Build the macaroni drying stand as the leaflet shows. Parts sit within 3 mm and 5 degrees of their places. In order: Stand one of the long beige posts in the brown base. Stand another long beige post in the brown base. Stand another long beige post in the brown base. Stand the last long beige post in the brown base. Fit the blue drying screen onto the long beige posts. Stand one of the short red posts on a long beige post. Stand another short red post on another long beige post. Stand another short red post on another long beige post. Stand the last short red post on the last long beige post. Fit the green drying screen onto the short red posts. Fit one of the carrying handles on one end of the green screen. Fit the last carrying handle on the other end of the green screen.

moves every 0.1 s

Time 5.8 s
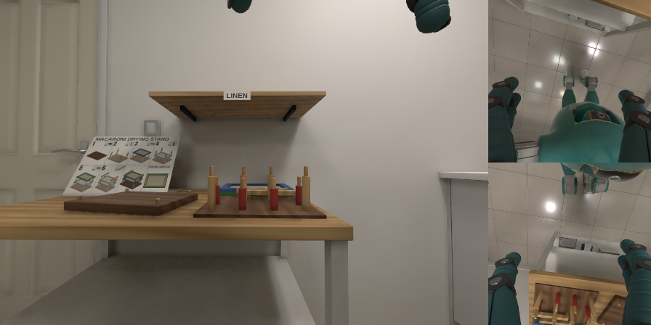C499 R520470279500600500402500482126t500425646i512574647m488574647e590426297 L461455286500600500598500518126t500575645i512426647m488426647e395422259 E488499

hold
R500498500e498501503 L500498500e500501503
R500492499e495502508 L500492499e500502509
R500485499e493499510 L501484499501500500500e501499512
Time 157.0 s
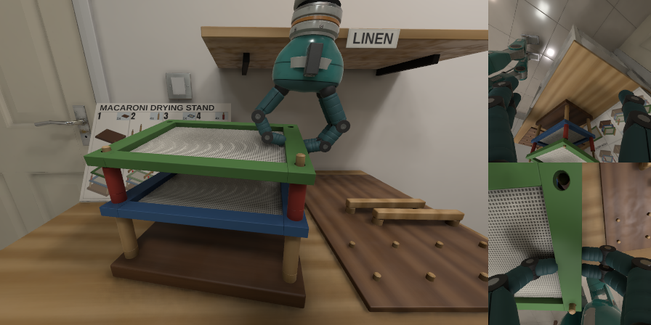C518 R519517316492600501598508484023t500479626i512519630m488519630e589430290 L391500272521597512450501587126t500575645i512426647m488426647e374471196 E475518

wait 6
R502506501
R502502501
R502498501
R501494500
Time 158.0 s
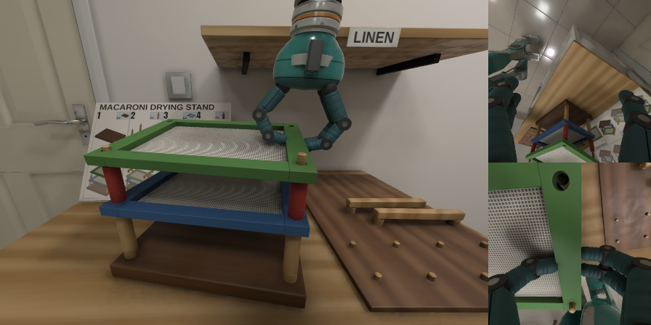C518 R520516316493600500598507484023t500479627i512518630m488519631e589430290 L391500272521597511450501587126t500575645i512426647m488426647e374471196 E475518

R500491500
R500490500
R500490500t500514493m500488494
R500491500
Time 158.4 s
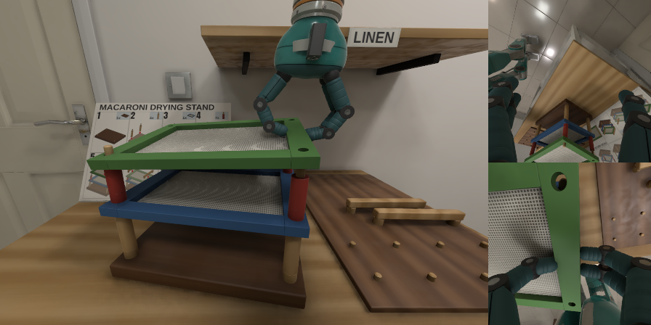C518 R520512316494600500598506483023t500478629i512518631m488519630e590429289 L391499272521597512450500587126t500575645i512426647m488426647e374471196 E475518

R500495500
hold
R500500500
hold
R500499500t500515491i500489495m500489495
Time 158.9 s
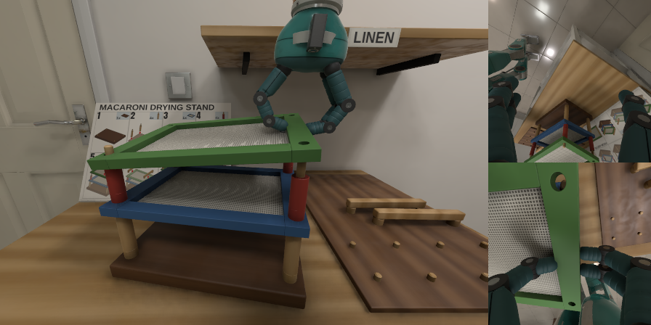C518 R520510316494600500598506483024t500478629i512518630m488519630e590428288 L391500272521597512450501587126t500575645i512426647m488426647e374471196 E475518

R500495500
R500490500
R500488500
R500488500
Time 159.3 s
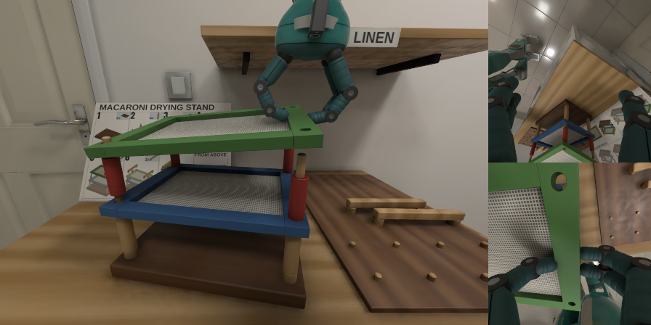C518 R520506316494600500598506483024t500478629i512518630m488519630e590427287 L391500272521597512450501587126t500575645i512426647m488426647e374471196 E475518

R500487500
R500488500
R500493500
hold
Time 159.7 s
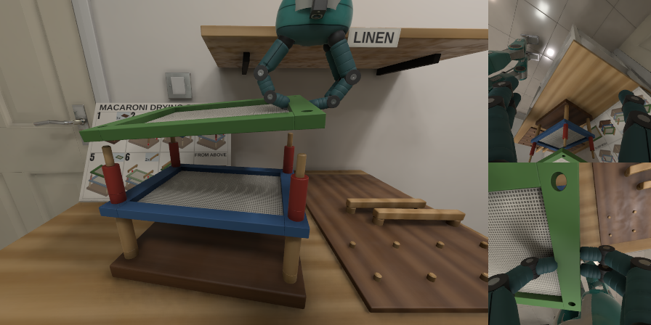C518 R520502316494600500598506483023t500478629i512518631m488519630e591426286 L391500272521597512450501587126t500575645i512426647m488426647e374471196 E475518

hold
Rt500516490m500489496
R500501500500500501500
R500504500498500503500
R501507501496501505500
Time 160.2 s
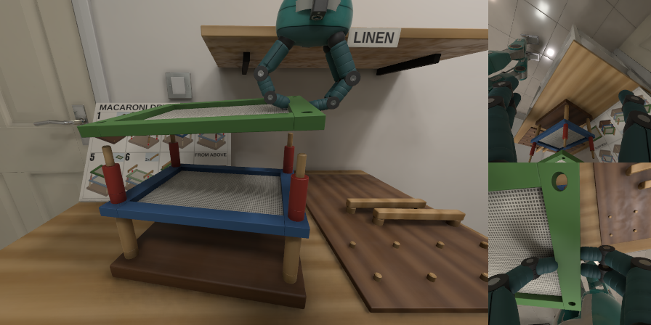C518 R520503316492600498598507483023t500478629i512518631m488519631e591427286 L391500272521597512450501587126t500575645i512426647m488426647e374471196 E475518

R501510502494501506500
R501512502494500507500
R501510501495500506500
R500507501496500505500
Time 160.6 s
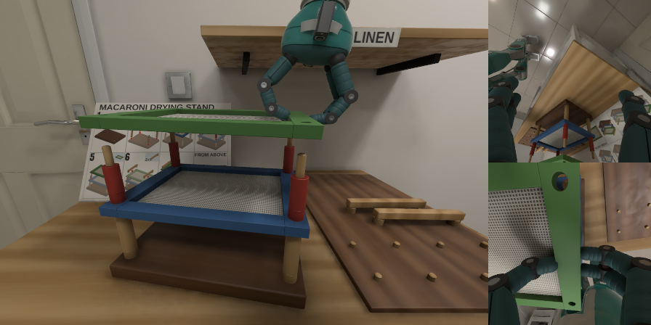C518 R520507316484598490597514481023t500478628i512518631m488519631e594430288 L391500272521597512450501587126t500575645i512426647m488426647e374471196 E475518

hold
R500501500
hold
hold
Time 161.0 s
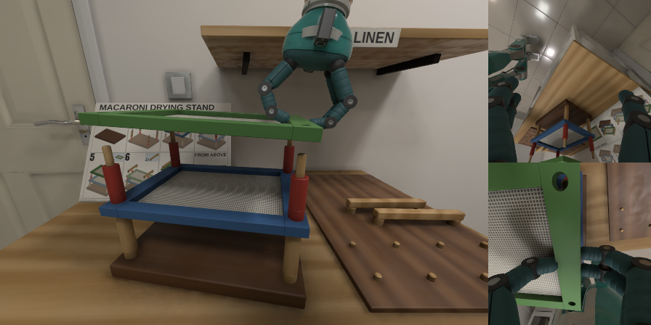C518 R520508316482598488597516481023t500479628i512518631m488519631e595431288 L391500272521597512450501587126t500575645i512426647m488426647e374471196 E475518

R499503499500500499500e498504503
R498506498499499498500e494503504
R498507497499499497500e492500503
R499506497
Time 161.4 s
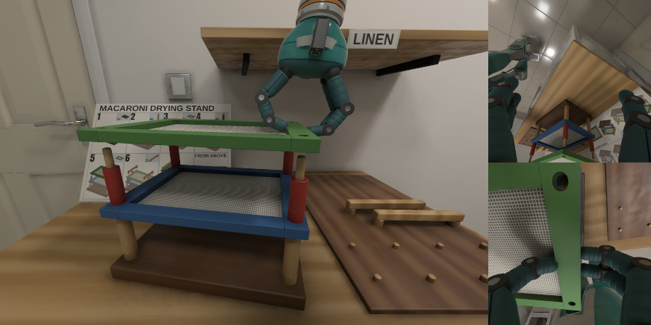C518 R519511315486598487598512482023t500479628i512518631m488519631e592433290 L391501272521597511450501587126t500575645i512426647m488426647e374471196 E475518

R500503499500500499500
hold
hold
Rt500515489i500489495m500490496
hold
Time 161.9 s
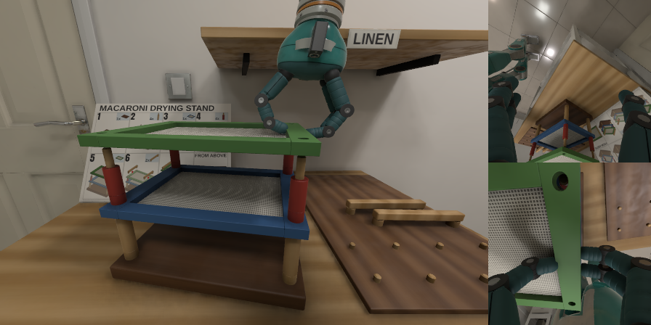C518 R519512315487598487598511482023t500479628i512518631m488519631e592433290 L391500272521597511450501587126t500575645i512426647m488426647e374471196 E475518

R500504500
R500508501
R500510501
R500510501
